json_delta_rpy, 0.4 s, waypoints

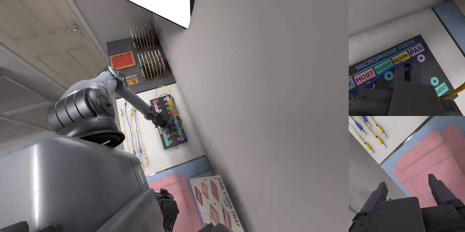R 39 -54 227, -22 17 -96, 78 -57 -28, 94. L 295 255 83, 43 -46 -78, -71 -70 2, 15. Head 64 68. Camera 185 51 993, 16 34 -93, 90 -44 0

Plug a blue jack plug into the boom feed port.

{"right": {"position": {"x": 0.1, "y": -0.8, "z": 0.2}}, "left": {"position": {"x": -0.8, "y": 0.1, "z": -17.5}, "rotation": {"roll": 0.5, "pitch": 0.5, "yaw": 0.1}, "grip": 0.00}}
